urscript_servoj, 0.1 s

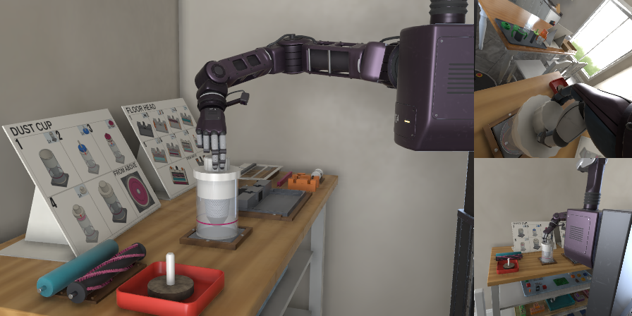R joints 100 50 -110 95 128 -56 -63, 477 -137 175, 0 -1 -100, -4 100 -1, 49, tips 12 8 104, 20 69 105, 6 70 105, -8 34 50, -18 33 45. Torso joints 732. Base. Camera 451 968 381, -1 -98 -18, -100 1 0
servoj([1.7438, 0.8795, -1.9243, 1.6583, 2.2347, -0.9798, -1.1011])
rq_move(101)
set_thumb([0.012, 0.008, 0.104])
set_index([0.020, 0.069, 0.105])
set_middle([0.006, 0.070, 0.105])
set_ring([-0.008, 0.034, 0.050])
set_little([-0.018, 0.033, 0.045])
set_torso([0.732])
set_base([0.000, 0.000, 0.0000])

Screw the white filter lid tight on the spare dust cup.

servoj([1.9070, 0.9410, -2.1301, 1.8741, 1.9621, -0.6519, -0.4646])
rq_move(148)
set_thumb([0.015, 0.033, 0.100])
set_index([0.019, 0.057, 0.103])
set_middle([0.005, 0.056, 0.102])
set_ring([-0.009, 0.034, 0.049])
set_little([-0.018, 0.034, 0.044])
set_base([0.000, 0.000, -0.0001])
